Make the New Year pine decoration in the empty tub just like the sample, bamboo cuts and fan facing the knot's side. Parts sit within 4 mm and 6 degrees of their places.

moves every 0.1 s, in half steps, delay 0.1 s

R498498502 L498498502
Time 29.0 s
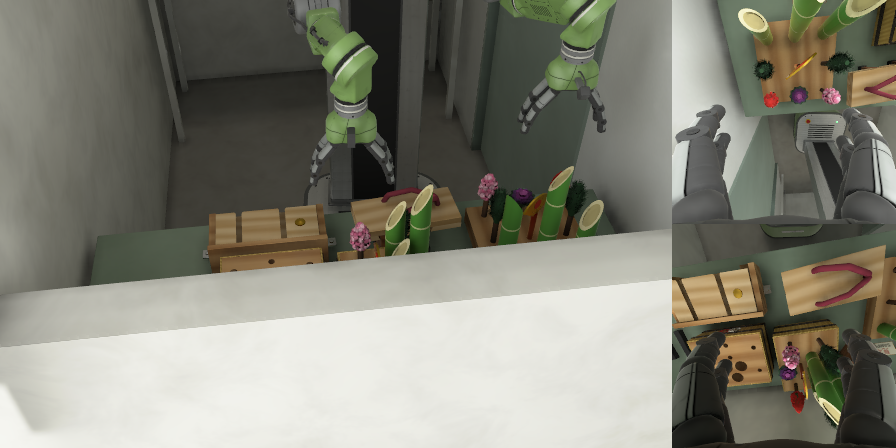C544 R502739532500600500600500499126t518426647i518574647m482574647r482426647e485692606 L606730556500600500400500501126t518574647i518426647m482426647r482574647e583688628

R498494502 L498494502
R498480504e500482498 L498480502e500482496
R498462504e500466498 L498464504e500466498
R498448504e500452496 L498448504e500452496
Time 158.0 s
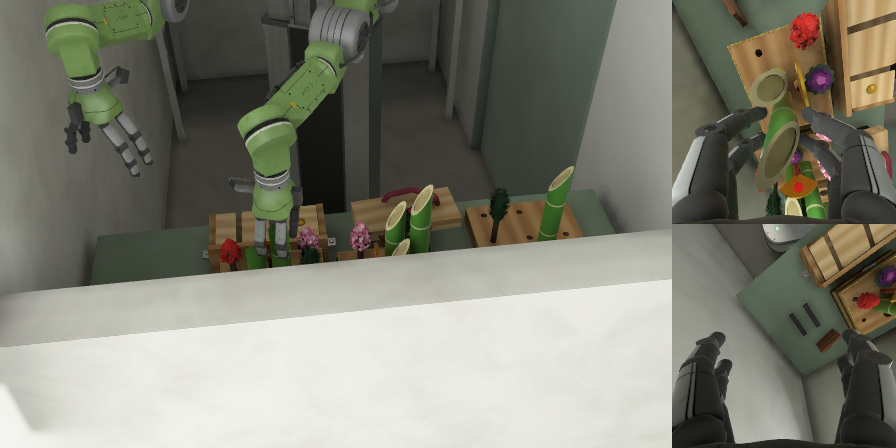C544 R391719526500600500588500452126t518426647i518574647m482574647r482426647e410678598 L468748496500600500520500598037t518526647i518473646m482474647r482527647e498684567

L501482502
L501464502
L501446502
L501438504t500503500i500497500m500497500r500503500
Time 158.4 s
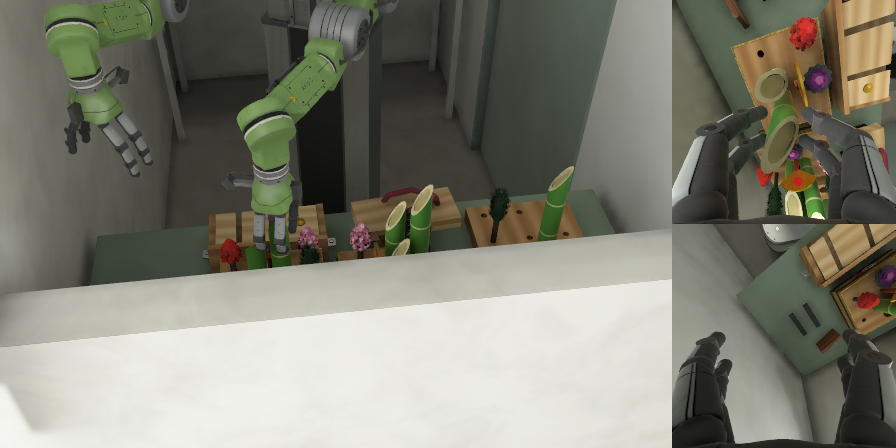C544 R391719526500600500588500452126t518426647i518574647m482574647r482426647e410678598 L468744496500600500520500598037t518526647i518474646m482474647r482526647e498683568

L501430502t500504500i500496500m500496500r500504500
L503428503t500503500
L516432503500498500500
L535438504500494500500
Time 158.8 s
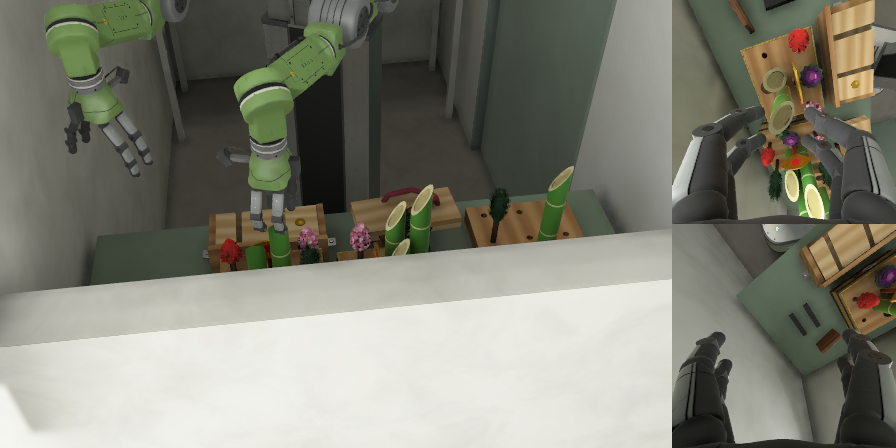C544 R391719526500600500588500452126t518426647i518574647m482574647r482426647e410678598 L469730496499600500520501598044t518530647i518470646m482471647r482530647e498676567

L563450507502486499500e525488505
L589458510502482499500
L604466511502478499500
L610470511500478500500
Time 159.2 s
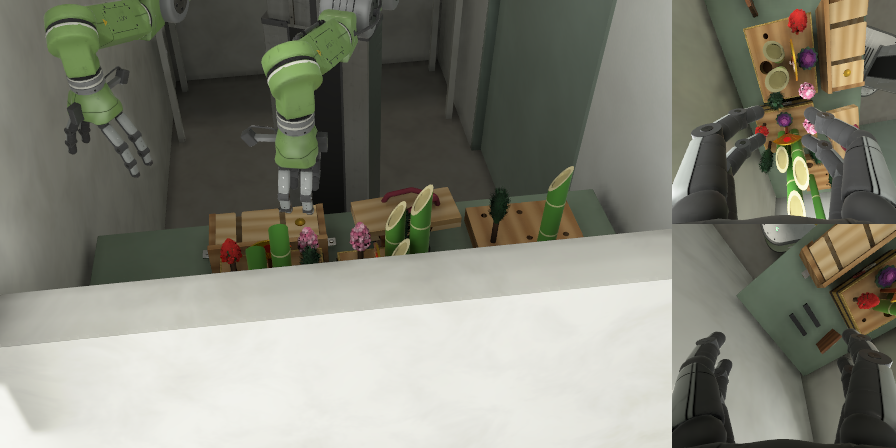C544 R391719526500600500588500452126t518426647i518574647m482574647r482426647e410679598 L483720497499600500510500599044t518530647i518470646m482470647r482530647e503673570

L611476513499476498500
L611478513501476497500
L609478514502476499500
L609480514502478499500
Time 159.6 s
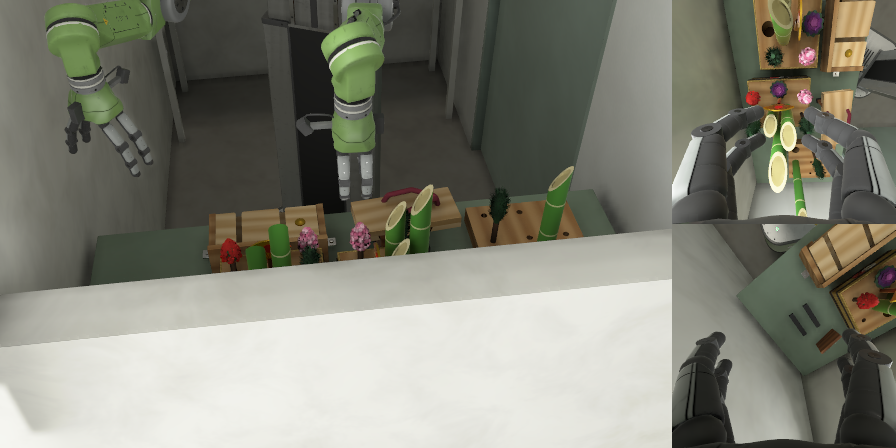C544 R391719527500600500588500452126t518426647i518574647m482574647r482426647e410679598 L506715499499600500493500600044t518530647i518470646m482470647r482530647e511673573

L610482516499478498500
L611486520499476498500
L611492526501476497500
L606500532502476499500
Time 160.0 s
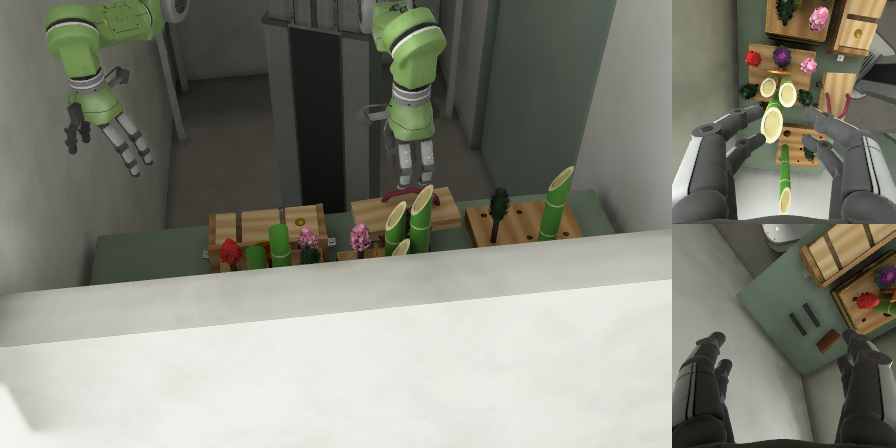C544 R391719526500600500588500452126t518426647i518574647m482574647r482426647e410679598 L529712502499600500477500597044t518530647i518470646m482470647r482530647e519675575

L599516542500478500500
L591532551499478498500
L581546558499480498500
L574556563501480497500
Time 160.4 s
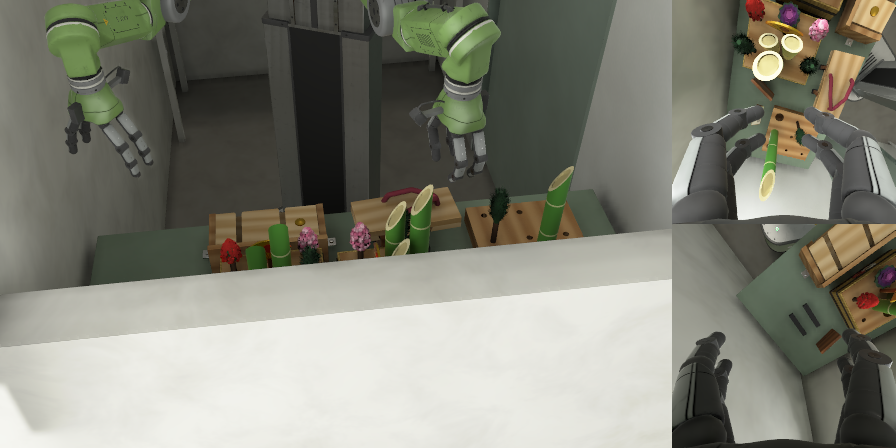C544 R391719526500600500588500452126t518426647i518574647m482574647r482426647e410679598 L549716511499600500461500592044t518530647i518470646m482470647r482530647e525678579

L567564565501482497500
L564566564499482498500
L562568564500482500500
L562568564502482499500
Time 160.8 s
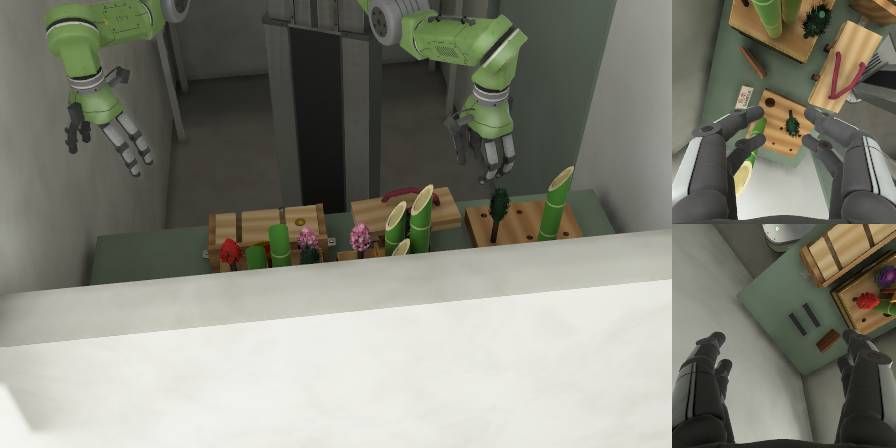C544 R391719526500600500588500452126t518426647i518574647m482574647r482426647e410679598 L561728522500600499451500587044t518530647i518470646m482470647r482530647e527687588

L557570562502484499500
L553570557499486498500
L541564544499490498500
L527554531499492498500
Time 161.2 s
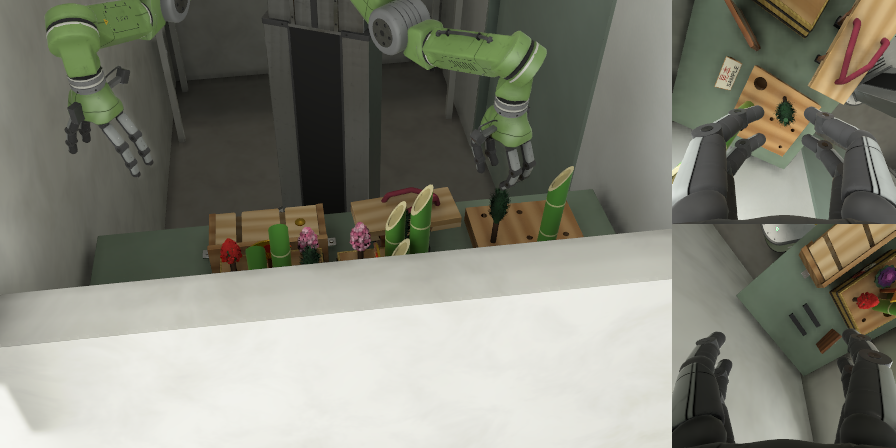C544 R391719526500600500588500452126t518426647i518574647m482574647r482426647e410679598 L575744535499600500440500580044t518530647i518470646m482470647r482530647e528696594

L514538517
L504524507
L501514502
L499508503
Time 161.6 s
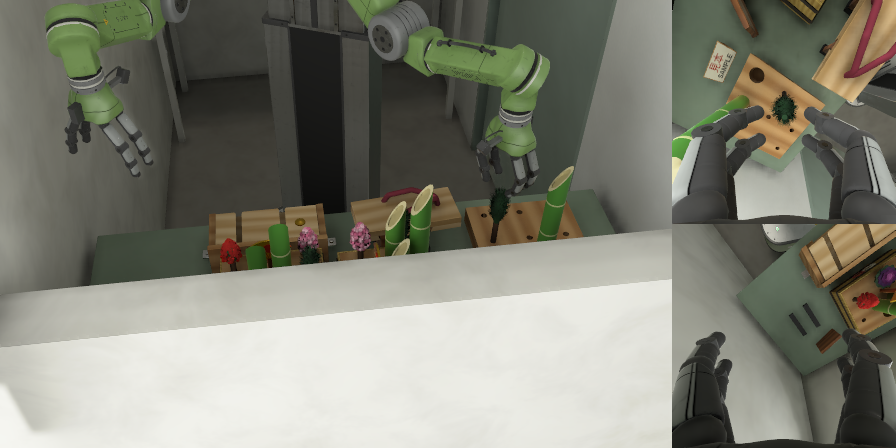C544 R391719526500600500588500452126t518426647i518574647m482574647r482426647e410679598 L578752538500600500438500579044t518530647i518470646m482470647r482530647e527700595

L499504503
hold
hold
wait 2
L499512503
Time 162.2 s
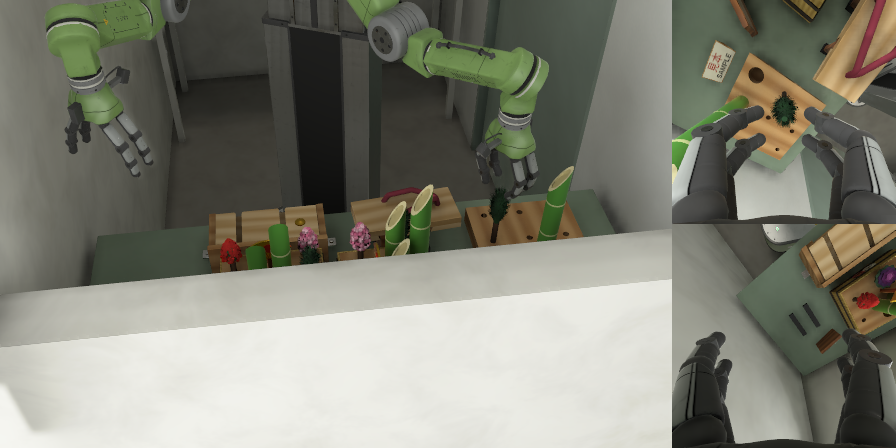C544 R391719526500600500588500452126t518426647i518574647m482574647r482426647e410679598 L578753538500600500438500579044t518530647i518470646m482470647r482530647e527701596

L499526504t500497500i500503500m500503500r500497500
L499542504t500495500i500505500m500505500r500495500
L499546504
L499540503t500497499i500504499m500505499r500495499
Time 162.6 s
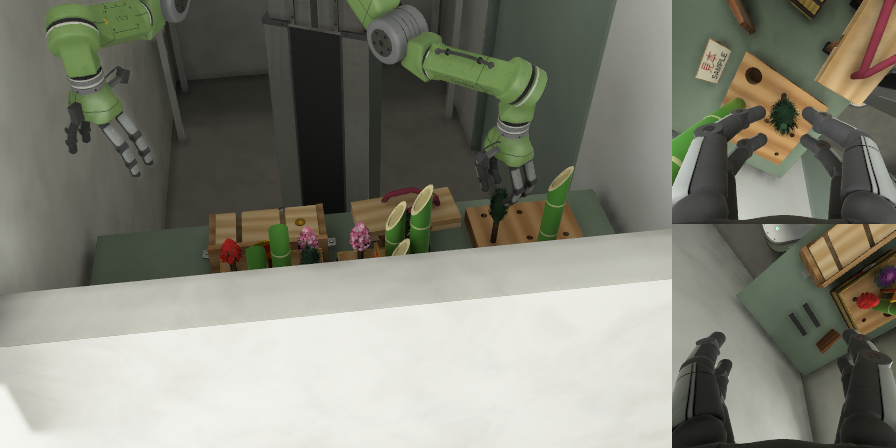C544 R391719526500600500588500452126t518426647i518574647m482574647r482426647e410679598 L578758538500600500438500579040t518527647i518472646m482472647r482528647e527703596

L499526503t500493499i500509498m500510498r500490498
L499512503t500500501i500501500m500501500r500499500
Lt500502501i500499501m500498501r500502501
Lm500495501
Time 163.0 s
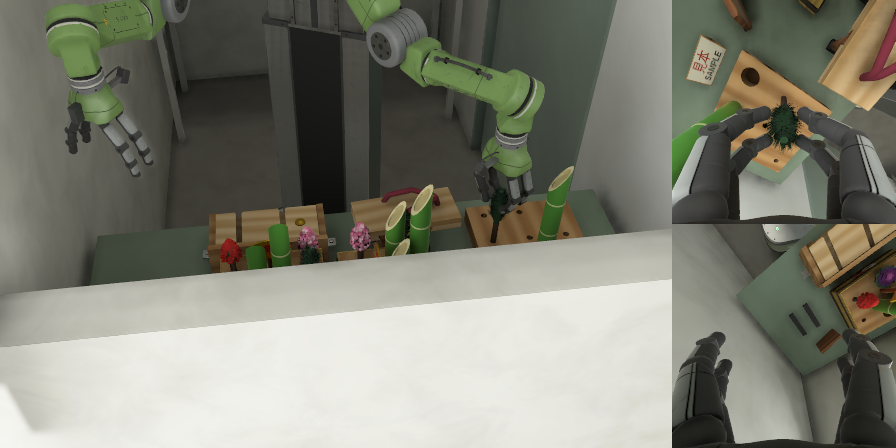C544 R391719526500600500588500452126t518426647i518574647m482574647r482426647e410679598 L578764538500600500438500579029t518523647i518477646m482478646r482522646e527705596

Lt500496500i500501501m500502501r500498501
Lt500494500i500504500m500505500r500495500
Lt500494500i500505500r500494500
Li500505500m500503500r500494500
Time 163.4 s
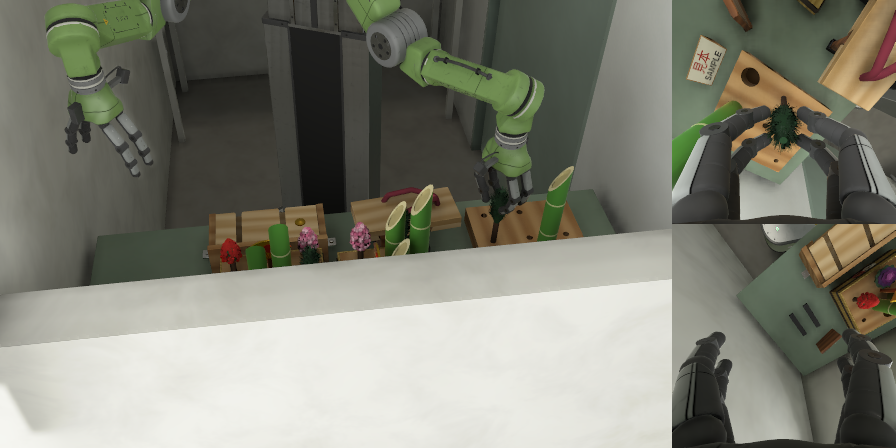C544 R391719526500600500588500452126t518426647i518574647m482574647r482426647e410679598 L577764538500600500438500579027t518521647i518478647m482478647r482522647e527705596

Lt500497499i500503499m500504499r500497499
Lt500493497i500508497m500509497r500492497
Lt500490496i500513495m500515495r500488495
Lt500490496i500514495m500515494r500486495
Lm500515495
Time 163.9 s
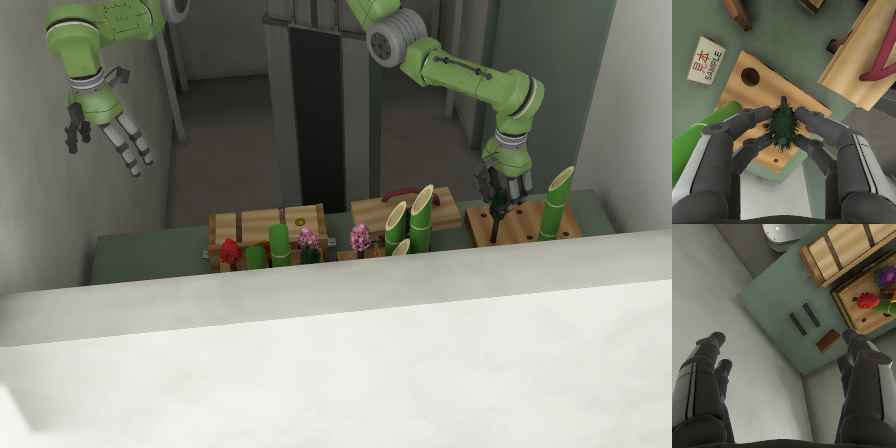C544 R391719526500600500588500452126t518426647i518574647m482574647r482426647e410679598 L577764538500600500438500579023t519519646i518479646m482479647r482519646e527705596

Lm500514495
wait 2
L501484502
L501466502
L499450503
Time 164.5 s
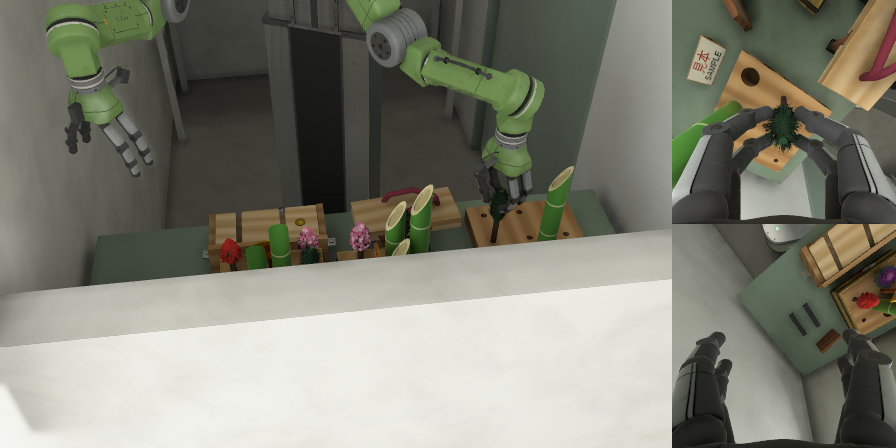C544 R391719526500600500588500452126t518426647i518574647m482574647r482426647e410679598 L578764538500600500438500579022t519518646i518480646m482480646r482519646e527705596

L496444501
L492436488
L483432472
L470428451
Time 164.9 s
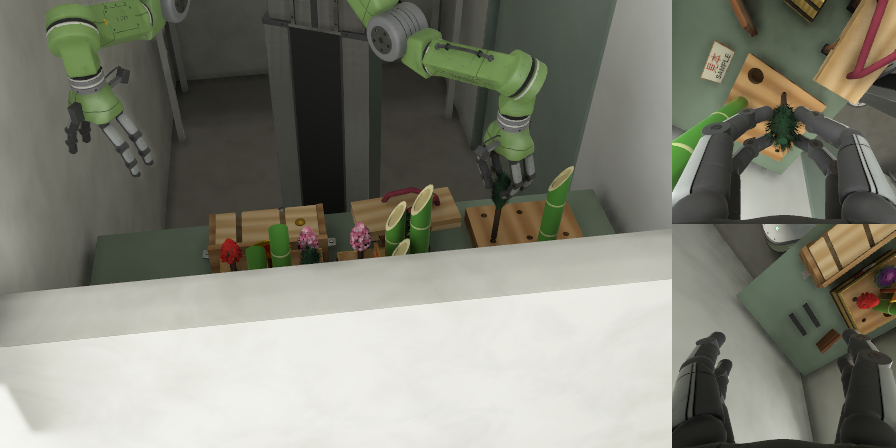C544 R391719526500600500588500452126t518426647i518574647m482574647r482426647e410679598 L577753537500600500438500579022t519518646i518480646m482480646r482519646e527700596

L461426435500498500500
L455428424
L453432423
L451434423
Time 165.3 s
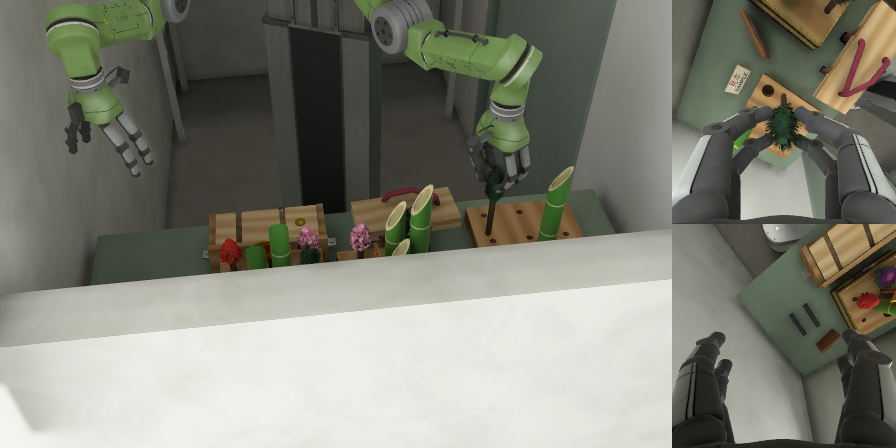C544 R391719526500600500588500452126t518426647i518574647m482574647r482426647e410679598 L570738525501600500438500578022t519518646i518480646m482480646r482519646e529692588

L451434423
L448434422501498502500
L446436423
L445438425
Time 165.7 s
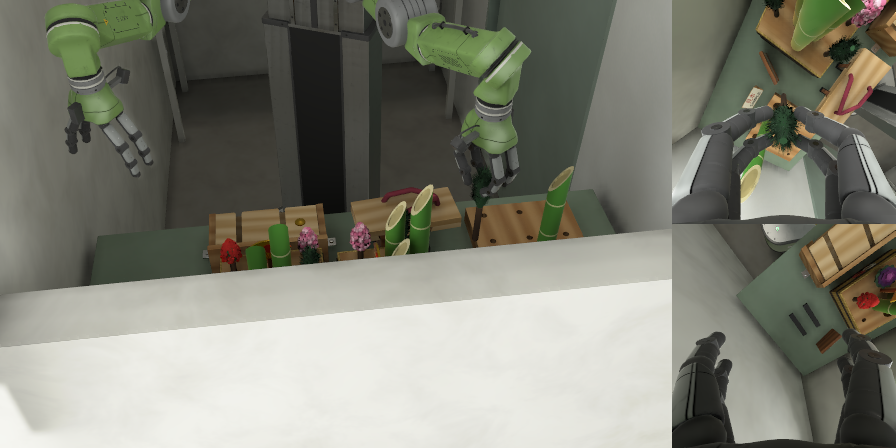C544 R391719526500600500588500452126t518426647i518574647m482574647r482426647e410679598 L560725508500600500437500578022t519518646i518480646m482480646r482519646e530681577

Re499498498 L441438426e491460438
L436440430e485460438
Re499498498 L427444435498498501500e479454446
L416450445
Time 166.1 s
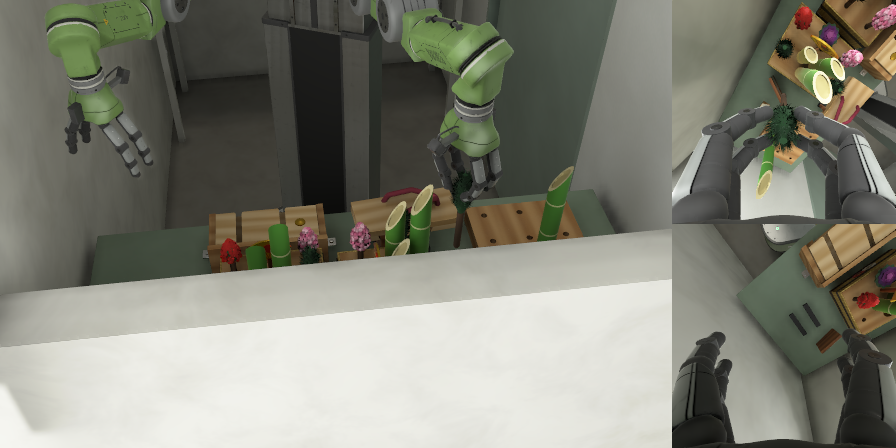C544 R391719526500600500588500452126t518426647i518574647m482574647r482426647e410678598 L547713492500600501437499577022t519518646i518480646m482480646r482519646e528671564

L405462458
L395478472
L389492480e455496483
L388504489498498501500e452508488
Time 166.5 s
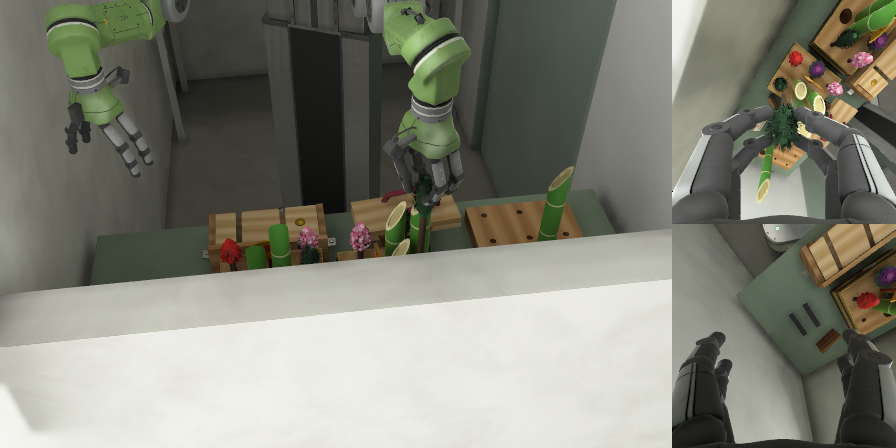C544 R391719526500600500588500452126t518426647i518574647m482574647r482426647e410678598 L529705482500600501436499577022t519518646i518480646m482480646r482519646e521663556

L387512494e453508492
L388516497e453506496
L389520501e452508494
L390522503e452510494
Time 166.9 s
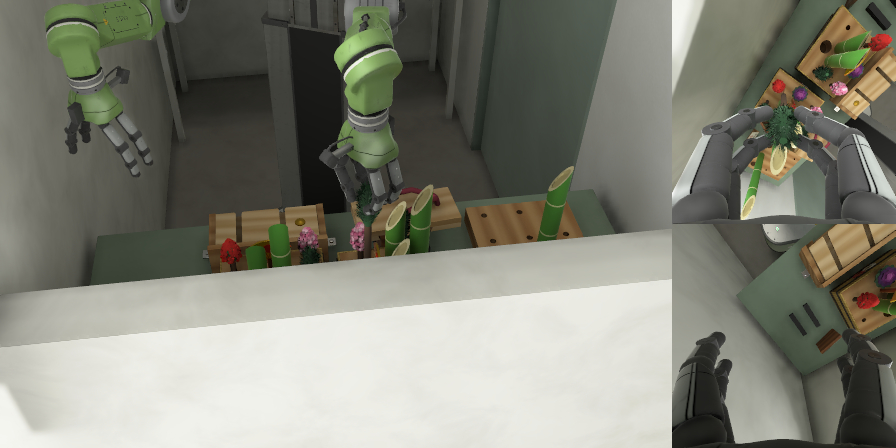C544 R391719526500600500588500452126t518426647i518574647m482574647r482426647e410679598 L505708480500600500435500576022t519518646i518480646m482480646r482519646e511664555

Re499498496 L389526506500498500500e451512492
L390526509
L390526511
L393528513
